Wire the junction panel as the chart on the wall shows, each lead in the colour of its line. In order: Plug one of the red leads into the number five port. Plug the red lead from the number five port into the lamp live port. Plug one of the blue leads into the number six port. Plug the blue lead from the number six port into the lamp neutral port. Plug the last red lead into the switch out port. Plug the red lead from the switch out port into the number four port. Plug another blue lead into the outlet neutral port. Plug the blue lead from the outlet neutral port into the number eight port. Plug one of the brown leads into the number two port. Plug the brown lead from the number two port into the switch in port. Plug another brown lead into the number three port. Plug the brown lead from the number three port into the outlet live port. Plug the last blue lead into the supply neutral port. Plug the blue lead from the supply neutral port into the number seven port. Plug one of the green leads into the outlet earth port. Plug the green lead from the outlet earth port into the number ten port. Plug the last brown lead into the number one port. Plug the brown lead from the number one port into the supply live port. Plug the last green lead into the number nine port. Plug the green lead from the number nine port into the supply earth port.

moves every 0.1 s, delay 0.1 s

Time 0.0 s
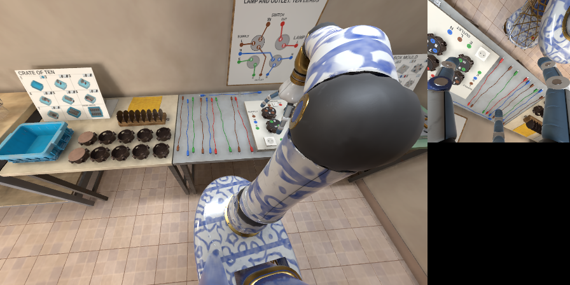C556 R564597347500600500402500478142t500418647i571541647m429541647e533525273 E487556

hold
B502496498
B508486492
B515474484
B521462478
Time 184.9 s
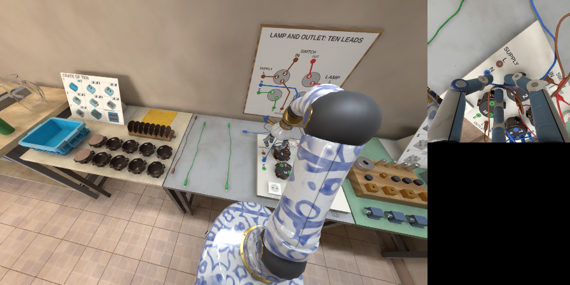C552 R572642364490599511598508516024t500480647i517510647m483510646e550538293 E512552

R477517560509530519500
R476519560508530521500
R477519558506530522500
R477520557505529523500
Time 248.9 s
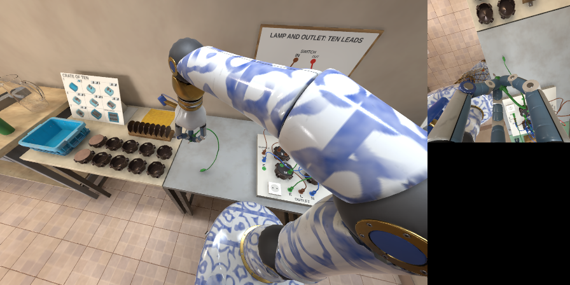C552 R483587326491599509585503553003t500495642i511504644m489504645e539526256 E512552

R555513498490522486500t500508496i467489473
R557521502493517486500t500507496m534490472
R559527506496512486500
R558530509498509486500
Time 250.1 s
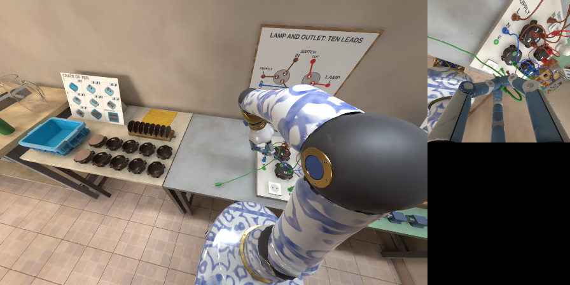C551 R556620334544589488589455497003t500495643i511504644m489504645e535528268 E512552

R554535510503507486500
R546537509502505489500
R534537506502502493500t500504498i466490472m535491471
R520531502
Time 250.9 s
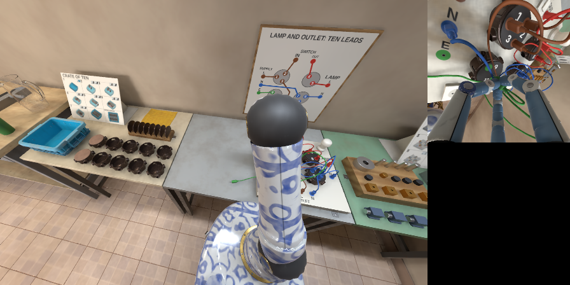C552 R584645339560579486577438485004t500494643i511504644m489504645e525539292 E512552

hold
hold
R502502503m535492472
R504504505499501501500
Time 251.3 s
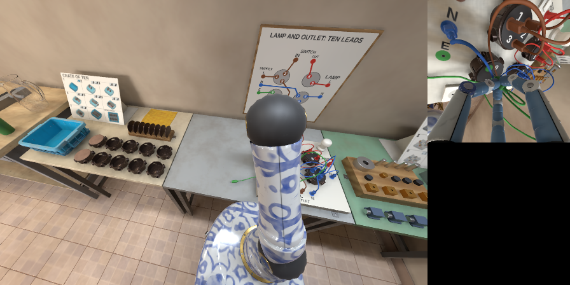C552 R584645339560579486577438485004t500494643i511504644m489504645e525539293 E512552

R504506504
R502506502
R499504499i466492472m535492471
R497503497t500518488i471486478m529486477
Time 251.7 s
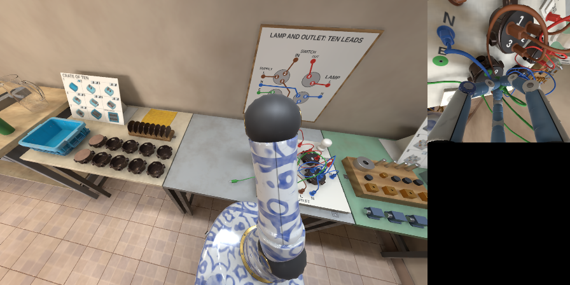C551 R585648340559579485578439485004t500494643i511504644m489504645e525541296 E512552

R497501497
R497500497
R498500498
hold
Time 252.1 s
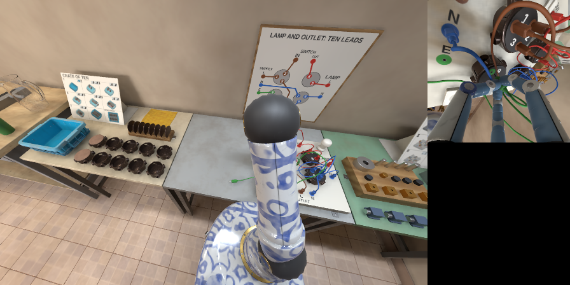C552 R584648339559579485578439485002t500496642i511504645m489504645e525541295 E512552

hold
hold
R499499500501500500500
R499498500501499500500
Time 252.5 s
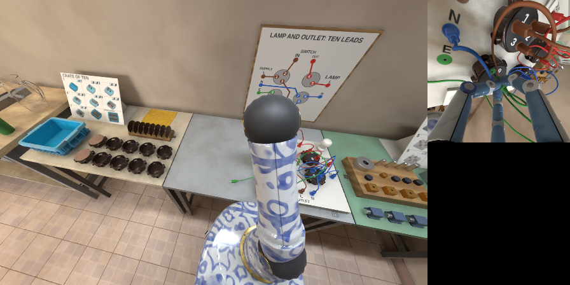C552 R584648339559579485578439485002t500496642i511504645m489504645e525541295 E512552

R500500500
R500503500
R500506500
R500507500
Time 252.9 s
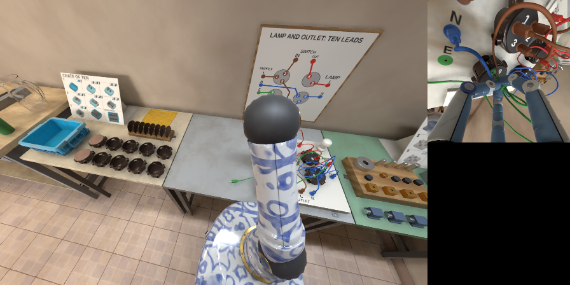C552 R584649339559579486578439485002t500496642i511504645m489504645e524541295 E512552

R501508500
R501509500
R501510499
R502510499
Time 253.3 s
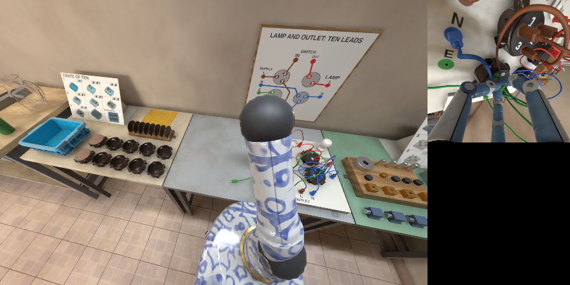C551 R584652339560579486578439485002t500497641i511504645m489504645e524543297 E512552

R502510499
R503509499
R503506499
hold
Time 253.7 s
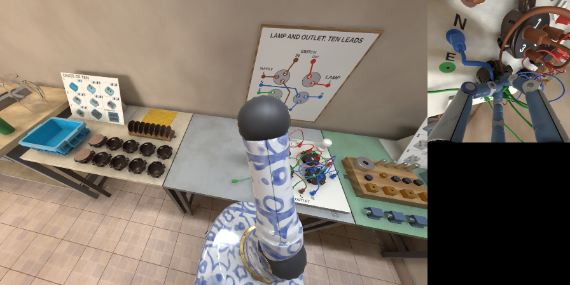C551 R584654339560579486578439485000t500499640i511504645m489504645e523544299 E512552

hold
R503504499t500509493i473487480m527487480
R503503499t500499500i485493491m515494491
R503502499t500486505i500502500m500502500
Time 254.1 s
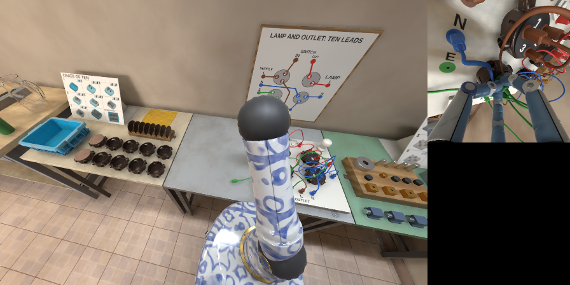C551 R584654339560579486578439485001t500499640i511504645m489504645e523544299 E512552

R503502500t500482507i506506502m494506502
R502501500t500481506i506507502m494507502
Rt500483505i506507502m494507502
R499499500t500483505i503502501m497503501
